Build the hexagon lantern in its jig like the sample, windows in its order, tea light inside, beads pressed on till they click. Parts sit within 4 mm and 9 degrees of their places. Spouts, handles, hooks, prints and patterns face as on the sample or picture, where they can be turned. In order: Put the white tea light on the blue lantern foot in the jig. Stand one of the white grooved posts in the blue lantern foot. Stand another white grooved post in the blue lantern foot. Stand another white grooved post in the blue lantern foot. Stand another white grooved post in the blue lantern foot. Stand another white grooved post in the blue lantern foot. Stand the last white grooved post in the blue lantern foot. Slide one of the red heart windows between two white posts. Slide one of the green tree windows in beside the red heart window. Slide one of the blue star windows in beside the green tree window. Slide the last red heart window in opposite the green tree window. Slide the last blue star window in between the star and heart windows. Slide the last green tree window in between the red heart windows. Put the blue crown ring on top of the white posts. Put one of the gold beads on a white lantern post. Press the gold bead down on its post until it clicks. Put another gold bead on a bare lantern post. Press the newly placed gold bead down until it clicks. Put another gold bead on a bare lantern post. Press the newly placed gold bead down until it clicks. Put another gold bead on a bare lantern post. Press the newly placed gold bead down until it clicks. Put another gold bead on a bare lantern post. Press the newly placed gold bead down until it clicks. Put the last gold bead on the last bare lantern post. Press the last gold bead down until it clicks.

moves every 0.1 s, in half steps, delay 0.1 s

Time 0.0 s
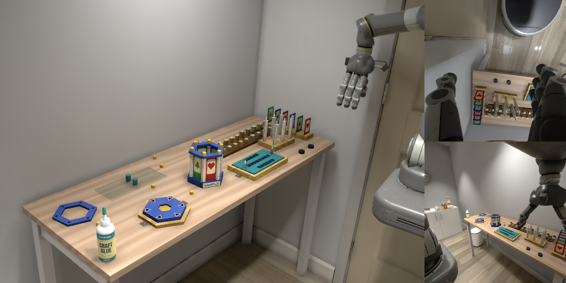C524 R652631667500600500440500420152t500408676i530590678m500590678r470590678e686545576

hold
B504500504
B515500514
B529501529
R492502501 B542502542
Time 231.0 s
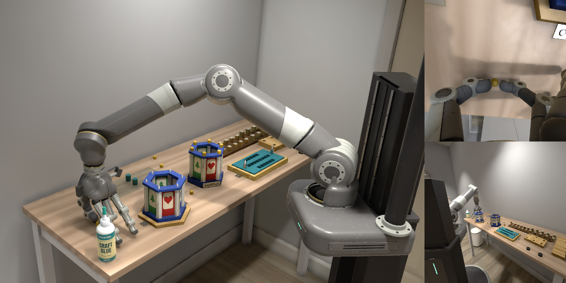C524 R423696526501600499579499439012t500481658i530624657m500517660r470624657e512590547

Rt500503500m500495501
Rt500504499m500495500
Rt500500499i500500501m500498499
Rt500502498i500497503m500496497r500496504
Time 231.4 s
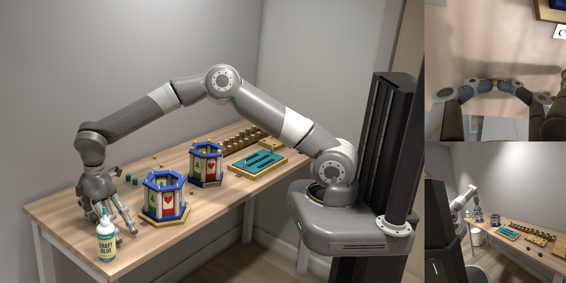C524 R423696526500600499579499439006t500484658i530624657m500513661r470624657e512589547

Ri500495505r500494505
Rt500504498i500493506m500495497r500493506
Ri500493506m500494497r500494505
Rt500505498m500493497r500493505
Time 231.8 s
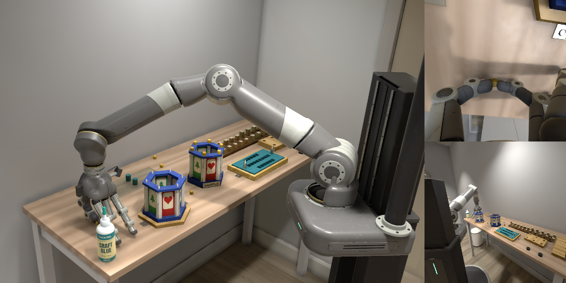C524 R423696526500600499579499439006t500484658i530621661m500513660r470619662e512590547

Ri500495504m500492496r500493505
hold
R500498500t500506497i500499500m500491495r500495503
R500492500t500507497i500501499m500490495r500497502
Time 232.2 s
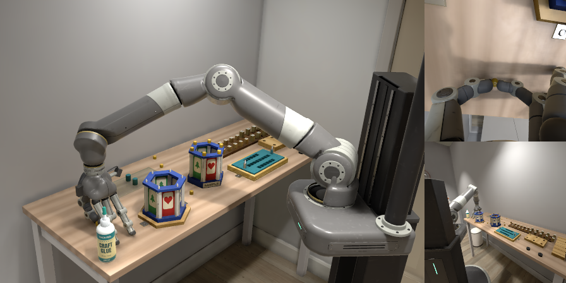C524 R423696526500600499579499439006t500484658i530614666m500513660r470612667e512590547

R500474502t500507496m500489494r500499500
R502448504t500508496i500498501
R509424507m500487493
R515410513
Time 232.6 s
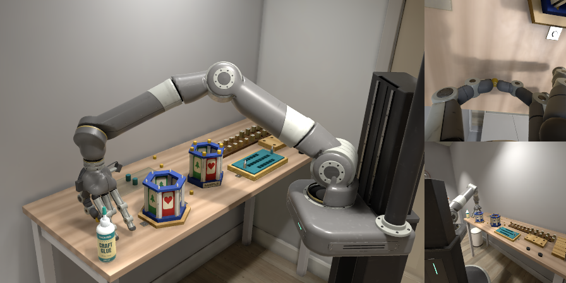C524 R423690526500600499579499439005t500484658i530614666m500513660r470609668e513587547

R526408521500500498500t500509494i500497502m500486492
R537412528i500497502r500499501e544450514
R546418536t500510494i500497502m500485492e552448519
R554426541i500497502m500484491r500498502e558446516
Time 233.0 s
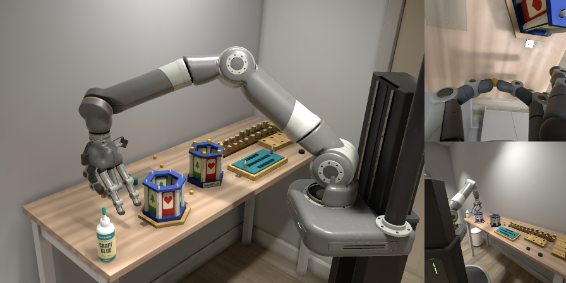C524 R428670531500600499579499439005t500484659i530610668m500513660r470609668e522575548

R563436544e564446516
R571448547t500511493i500498501m500483490r500498501e568446515
R577460551t500512492i500498501m500482489r500497501
R582472552
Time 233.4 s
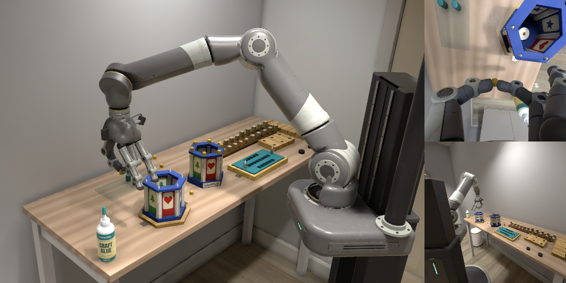C524 R442656540500600499579499439005t500484659i530607670m500512660r470608670e537563552

R586488552t500513492i500498501m500481488r500498501
R587502550
R583516546t500514491i500497502m500480487r500498502
R577530543
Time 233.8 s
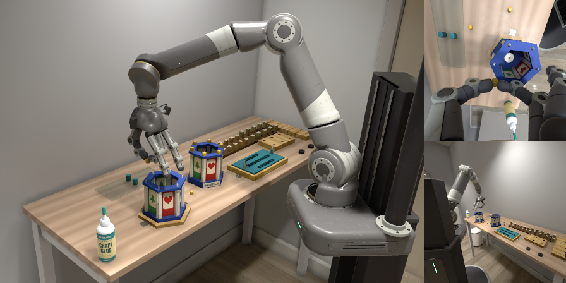C524 R460653552500600499579499439005t500484659i530605671m500512660r470605671e554552552

R562536532i500497502m500478486r500497502
R540534520
R521524508t500515490i500497501m500477485r500498501
R506510503t500516489m500476484r500498501
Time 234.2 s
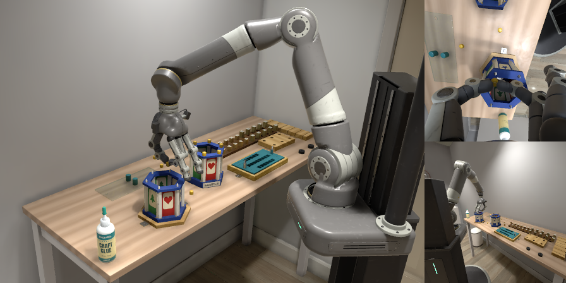C524 R474660559501600499579499439005t500484659i530602673m500512660r470602673e563549552

hold
Ri500498501m500475483r500497501
Rt500517488r500497501
R500502500t500518488i500497501m500474482r500497501
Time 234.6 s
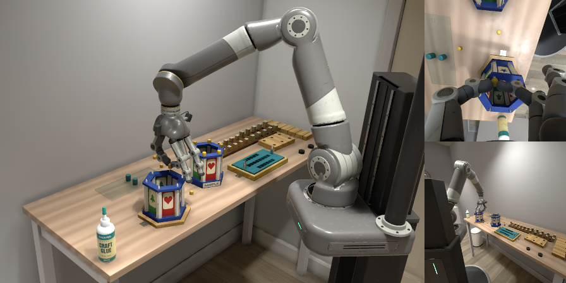C524 R475661559501600499579499439005t500484659i530599674m500512660r470599674e563549552

R500506500
R500510500502500502500t500518487i500498501m500473481r500498501
R500512502
R500512502
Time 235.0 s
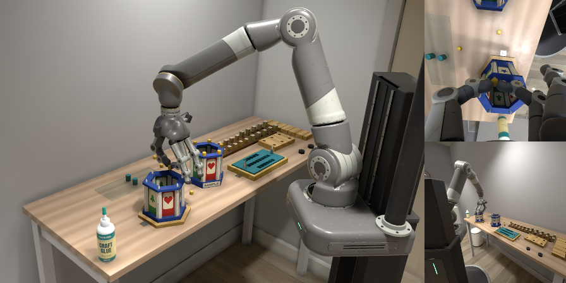C524 R475662559501600500579499439005t500484659i530597675m500512660r470597675e562549552

R498512500i500498501r500498501
R498510500
R502512500
R502518500
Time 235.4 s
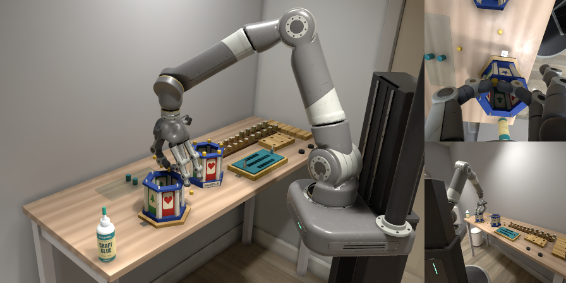C524 R474664559500600500579500439005t500484659i530595676m500513660r470595676e562549553

R502520500
R502524500
R502530500
R502532500
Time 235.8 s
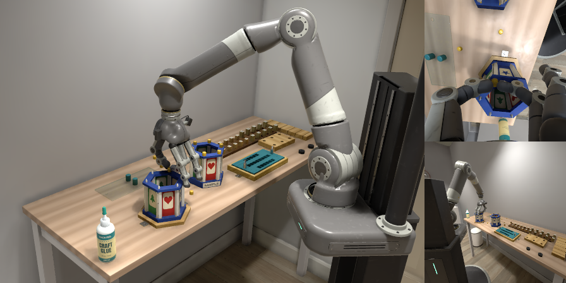C524 R474665560499600501579501439006t500484658i530595676m500513659r470595676e561549553

hold
hold
hold
hold
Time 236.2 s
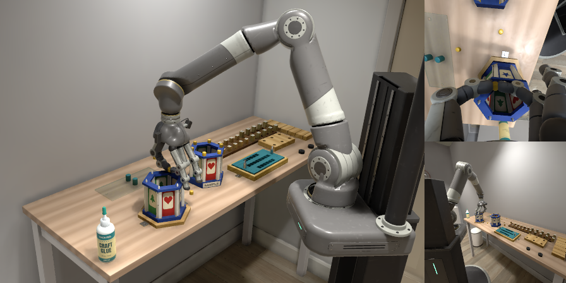C524 R474667560500600500579500439005t500484656i530595676m500513658r470595676e561550554

R502516500
R502520500
R502524498
R502528498
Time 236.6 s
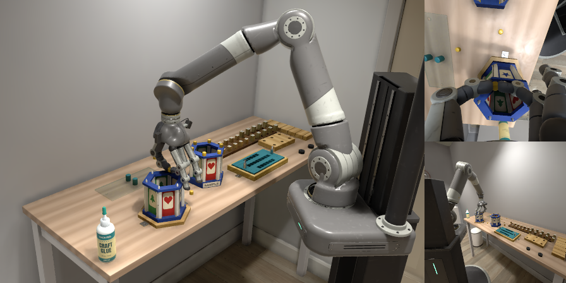C524 R474667560500600500579500439006t500484655i530595676m500513657r470595676e560550554

R502532500t500517492m500473485
R502534500
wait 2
R504516498t500511496m500481492
R504502498t500503499m500494499
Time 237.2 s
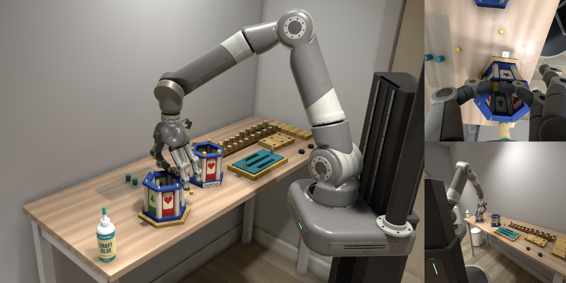C524 R474667560500600500579501439006t500485655i530595676m500514657r470595676e560550554

R502502498t500499500m500499500
Rt500498499m500501499
Rt500497499m500502499
R500502500
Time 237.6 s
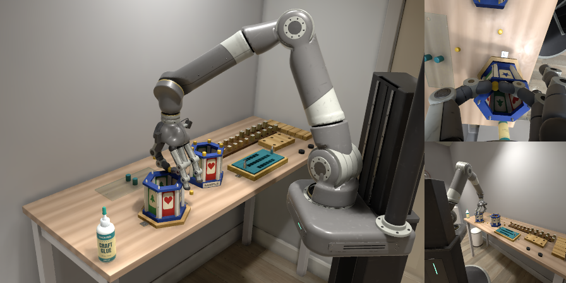C524 R475667560500600500579500439010t500482655i530595676m500515657r470595676e561550553

hold
Rm500501500
hold
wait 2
R502502498m500501501
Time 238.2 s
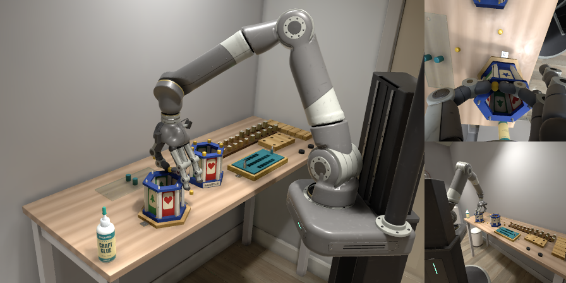C524 R475667560500600500579500439013t500481655i530595676m500517656r470595676e560550554

hold
hold
hold
R500488500
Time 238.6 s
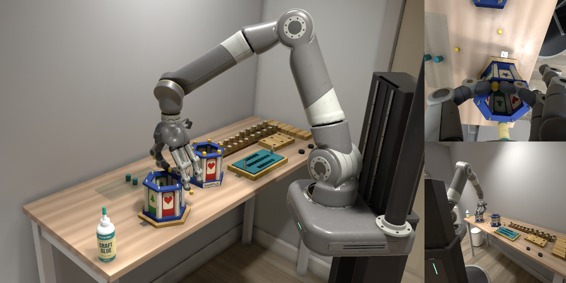C524 R475667559500600500579500439013t500480655i530595676m500516656r470595676e561550553

R500476500
R500472498t500499501i500511494m500502501r500511494
R500474498t500498502i500520489m500502502r500519489
R500484498t500497502i500520488m500503502r500520488
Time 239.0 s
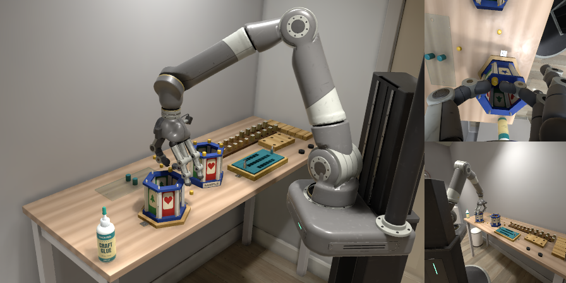C524 R475662559500600500579500439014t500480655i530600673m500518658r470600673e562549552

Rt500497502i500517488r500518488
Ri500511491m500502501r500512491
Rt500504501i500509493m500497501r500509493
Rt500505501m500496501
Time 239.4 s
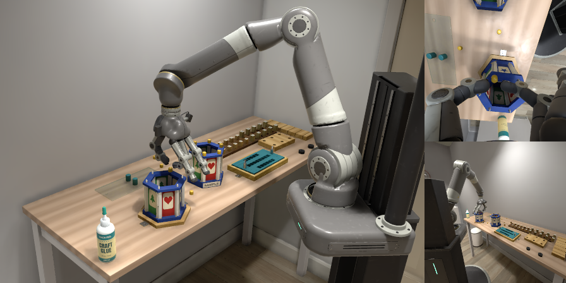C524 R475661559500600500579500439019t500478657i530621660m500520660r470621660e563548551

Rm500495500r500502498
Rt500504500m500495500
Rt500503500m500495500
Rt500503500m500495500
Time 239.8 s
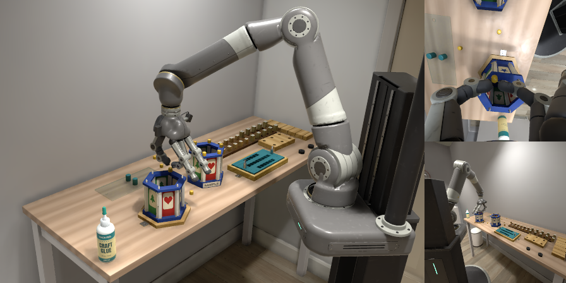C524 R475661559500600500579500439008t500483658i530625657m500515660r470624657e563548551

Rt500504500m500495500
Rt500504500m500495500
Rt500504500m500496500
Rt500504500m500497500
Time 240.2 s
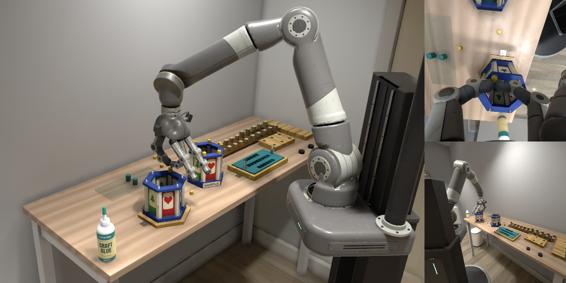C524 R475661559500600500579500439000t500487658i530625657m500509660r470625657e563548551

Rt500500499m500499499
Rt500502499i500496503m500496498r500496503
Ri500494505r500494505
Rt500502499i500493506r500494505
Ri500493506r500495504
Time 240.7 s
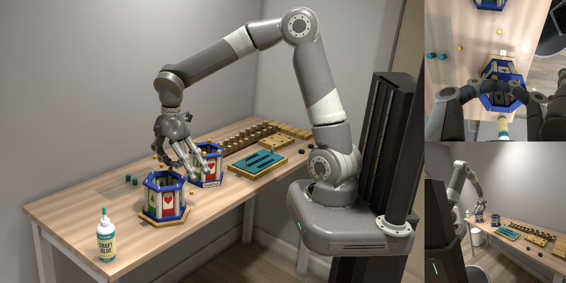C524 R475661559500600500579500439000t500488658i530621660m500508660r470620660e563548551

Ri500493506r500494504
R500504500i500496503r500494504
R500510502i500499500r500496504
R500512502i500502498r500497502
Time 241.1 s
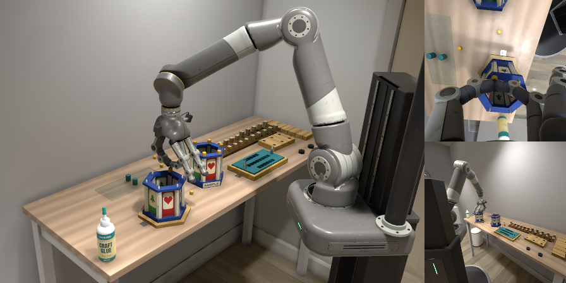C524 R475662559500600500579500439000t500488658i530613667m500508660r470614665e563548551

R500512500t500501499i500505496r500497502
R500512498t500502499m500495498r500498501
R500516500t500509495m500485491
R500518500t500514492i500503498m500477485r500497502
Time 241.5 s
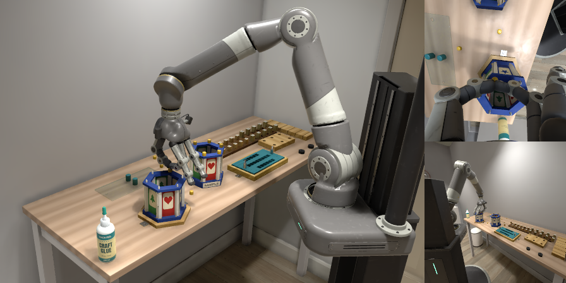C524 R475663559500600500579500439000t500488656i530612667m500507659r470611667e562549552

R500522500t500516490i500500499m500474482r500492505
R498500500500500500500t500516491i500498501r500492505
R500498500500500498500t500515492i500496502m500475484r500492505
R502502500i500492505r500492504
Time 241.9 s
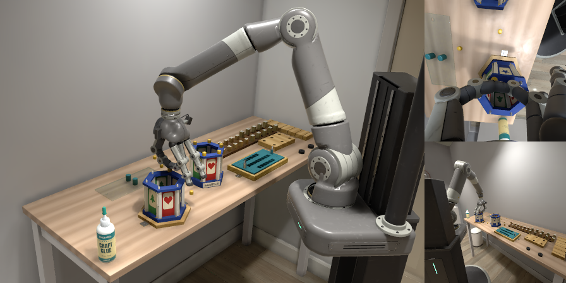C524 R474663559500600501579501439000t500490656i530611668m500506658r470604672e562549552

Ri500492505
Ri500492505r500495502
Ri500494503r500496502
hold
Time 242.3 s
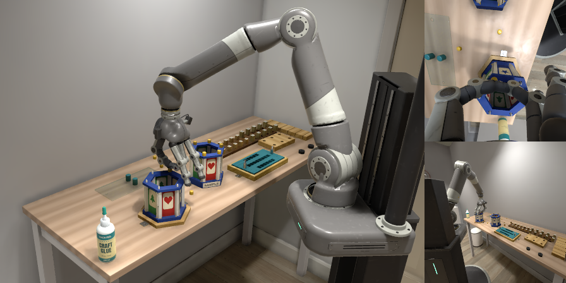C524 R475663559500600501579500439000t500490656i530602673m500506658r470597675e562549552

R500506500i500497501
R500510500i500496501
R502514500498500498500i500496502
R502518500
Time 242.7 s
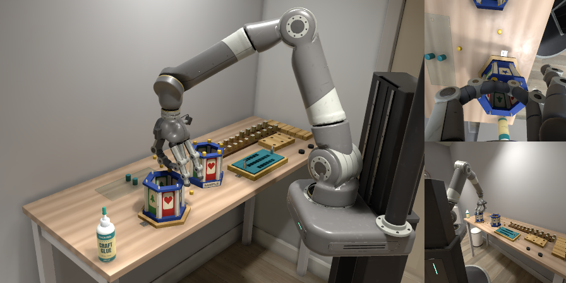C524 R475664559500600500579500439000t500490655i530596675m500506658r470595676e562549552

R500524502i500498501
R498500500500500500500
R500500500
hold
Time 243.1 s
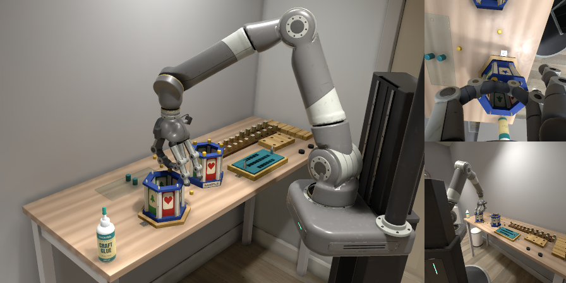C524 R474663559500600500579500439000t500490656i530594677m500506658r470594676e562549552

hold
hold
hold
R502496500500498498500
R502488500
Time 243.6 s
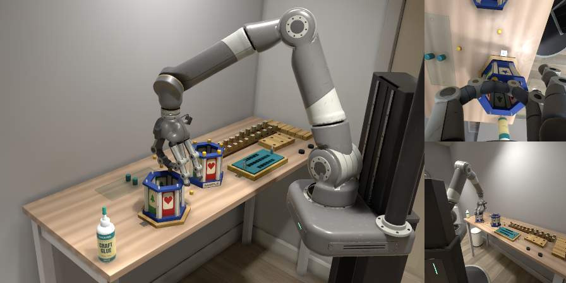C524 R475663559500600500579500439000t500490656i530594677m500506658r470594676e562549552

R502482498
R502482498
R500490500
hold
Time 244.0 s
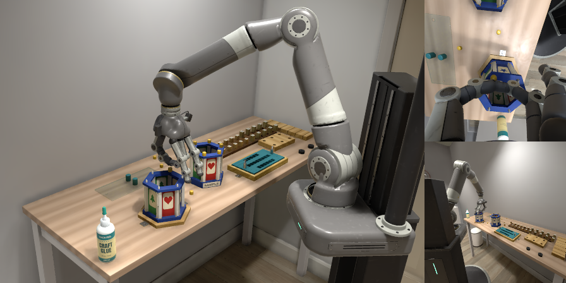C524 R475660559501600500580499440000t500490656i530594677m500506658r470594676e563548551

hold
hold
R500502500t500513491i500497501m500478484r500496501
R500506500t500509494i500491503m500483489r500492503
R500510500t500505496i500491503m500488493r500491503
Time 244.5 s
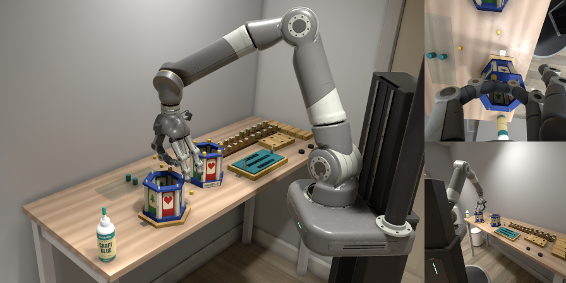C524 R475660559501600500580499440000t500490656i530594677m500506658r470594677e563548551

R500512502t500502498i500491503m500494496r500491503
R500512502t500498500i500491503m500501500r500491503
R500512500t500497500i500506498m500502500r500505498
R498512500i500516494m500502500r500515494
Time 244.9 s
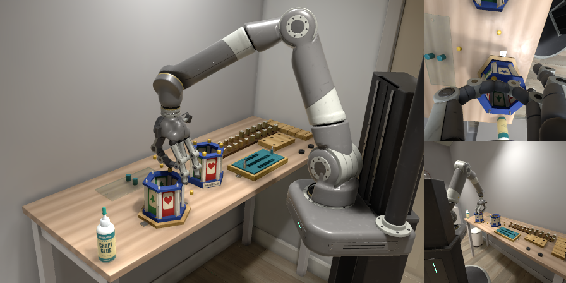C524 R475663559501600500580499440000t500487656i530581681m500507659r470584680e562549552

R498512500t500499500i500522491m500500499r500519492
R500514500t500507497i500518492m500489494r500517492
R502518500t500513493i500508496m500479487r500508496
R502520500t500515493i500498501m500477485r500499500
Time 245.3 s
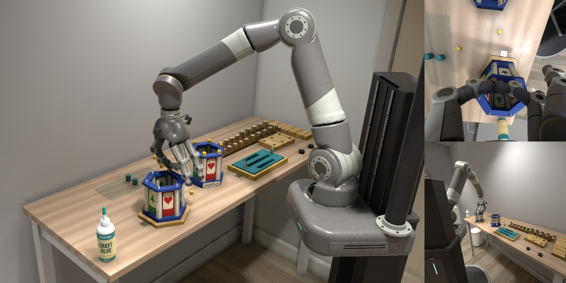C524 R475664559501600500580499440000t500487654i530603673m500507657r470602673e561549552

R502522500t500514494i500496502r500494503
R502528500t500499505i500521485m500502505r500521485
R502532500
R502534500
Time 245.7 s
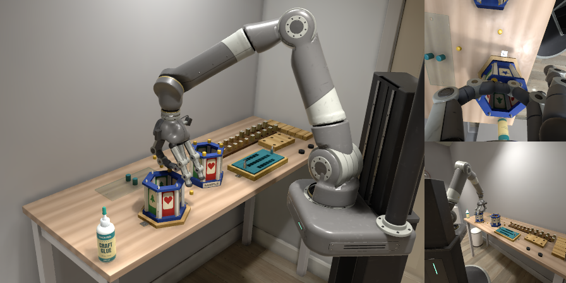C524 R475665559500600500580500440000t500489653i530607670m500506655r470605671e561549553

R502540500
R498502500500500500500
hold
R498508500t500502501i500499501m500495499r500498502
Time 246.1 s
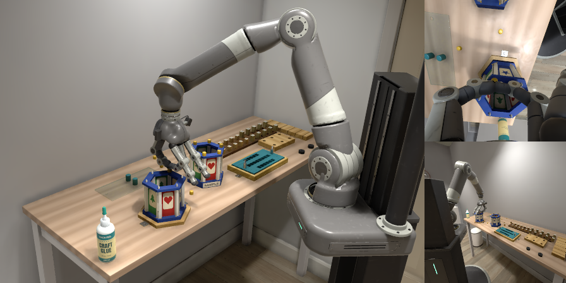C524 R474664559500600501580501440000t500488655i530624657m500507657r470624657e562549552

Rt500509496i500495504m500484491r500494505
Rt500515491i500492507m500476483r500493506
Ri500492506m500477484r500492506
Ri500492506r500492506
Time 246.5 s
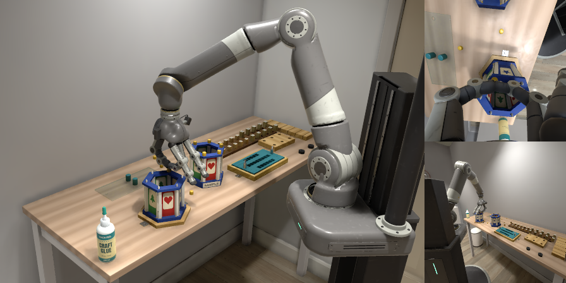C524 R474664559500600501580501440000t500489655i530620661m500506657r470620661e561549552

Ri500492506r500492506
R502500500t500511494i500496503m500480488r500496503
R502484500t500502498i500504497m500493495r500504497
R493472507500502498500t500491503i500510492m500509502r500512491
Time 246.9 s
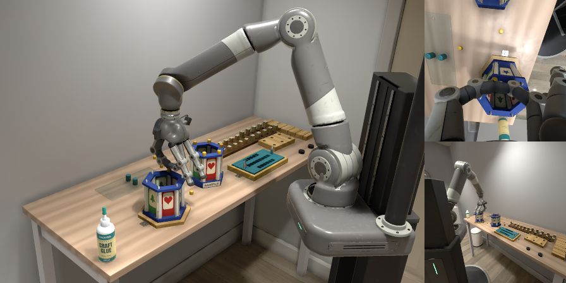C524 R474664559500600501580501440000t500489655i530611668m500506657r470611667e562549552

R482470520500504498500t500488504i500511491m500515503r500513490
R468480539500510498500t500489503i500509492
R454486563498514500500t500493501
R446492580498518500500
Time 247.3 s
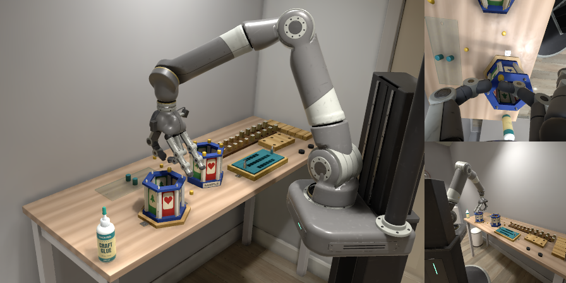C524 R469658566501600500576499435017t500479658i530623658m500519660r470624657e558552556

R449502590500520498500
R455514593500520498500
R461522594500520500500
R469530596502518502500
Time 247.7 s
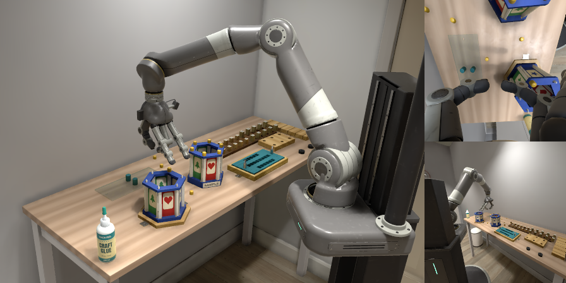C524 R459658583502600499567497426020t500477658i530625657m500521660r470625657e550559563

R479538593502518502500
R489544592500516500500
R497552591500516502500
R507560586502514502500
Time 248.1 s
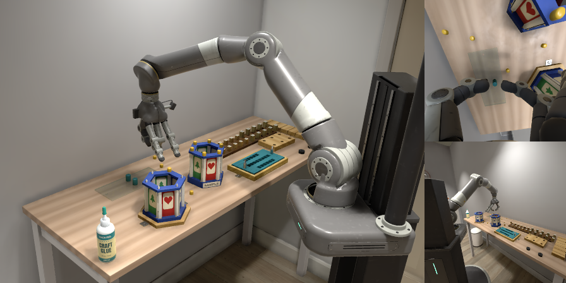C524 R454666603503600498557497418021t500477658i530625657m500521660r470625657e542571572

R516564577502510502500
R523570568
R526576558500502502500
R522568538e509528533
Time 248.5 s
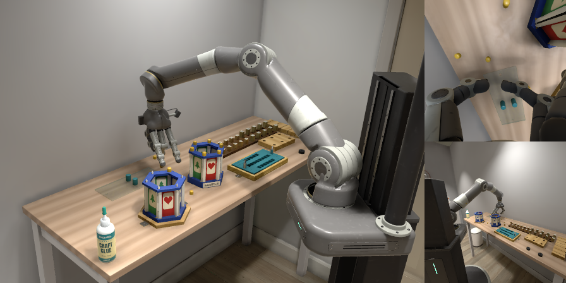C524 R457681621502600498550497414021t500477658i530625657m500521660r470625657e540580581

R514552519502500502500e508520523
R507532505e503510510
hold
hold
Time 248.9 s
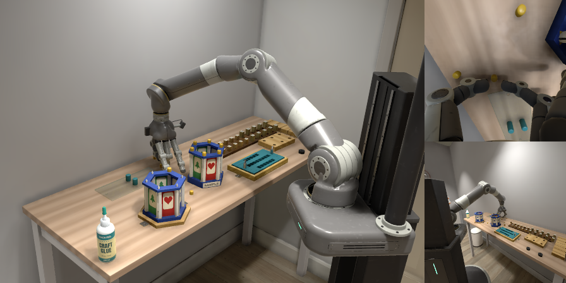C524 R461693626501600498550498413021t500477658i530625657m500521660r470625657e541586586

R500498500
hold
R500506500
R500514500
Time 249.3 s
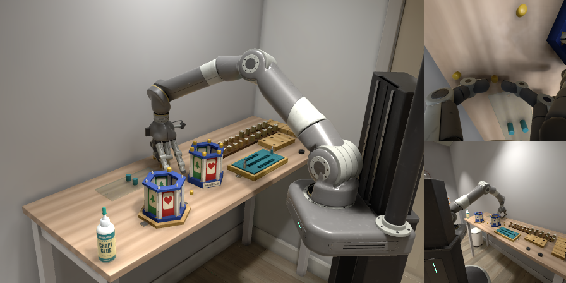C524 R460693626501600499550498413021t500477658i530625657m500521660r470625657e541585586

R500518498
R500516498
R500512500
hold
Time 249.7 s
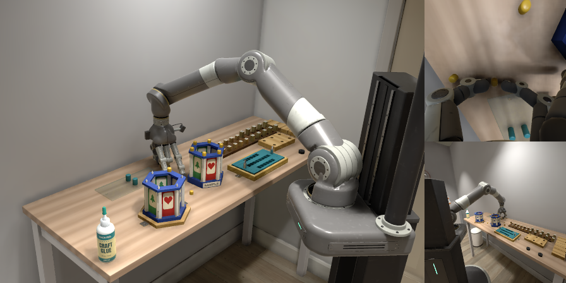C524 R460696626501600499550498413021t500477658i530625657m500521660r470625657e541587587

R500502500
Rt500506500m500496500
Rm500495500
Rt500506500m500495500
